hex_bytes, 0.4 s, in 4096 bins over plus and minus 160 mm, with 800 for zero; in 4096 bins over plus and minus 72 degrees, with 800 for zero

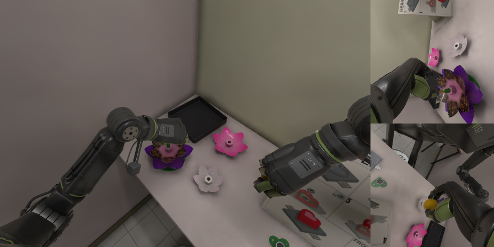R 198 398 183, -2 92 40, -82 21 -54, 28, tips 15 26 124, 24 69 125, 6 69 126, -10 43 56, -22 41 51. L -35 495 358, 1 88 48, -100 1 -1, 23, tips 15 -20 124, 15 -73 125, 6 -43 74, -10 -40 66, -22 -39 60. Base. Head 7 49. Camera 1417, 0 75 66, 100 0 0

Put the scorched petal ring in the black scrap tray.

7FD803800800800800DCB80080080080080080080080080080080080080080080074B92787E7F57F47F3C32800800800800800800800800800800800800800800800800800800800800
